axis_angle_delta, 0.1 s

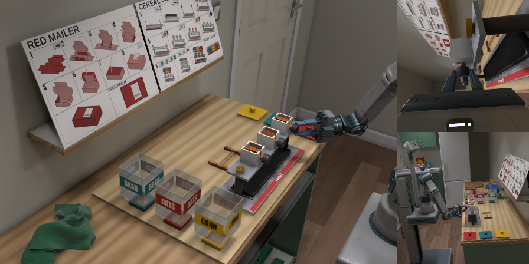R 469 -181 168, 69 73 1, 0 0 -100, 30. Base. Camera 52 1110 967, 46 -71 -54, -82 -56 4

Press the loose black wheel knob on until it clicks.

position: 0.3 0.0 -0.1; rotation: -0.46 0.81 -0.37 0.2; gripper: 2.1
base: 0.0 0.0 0.0
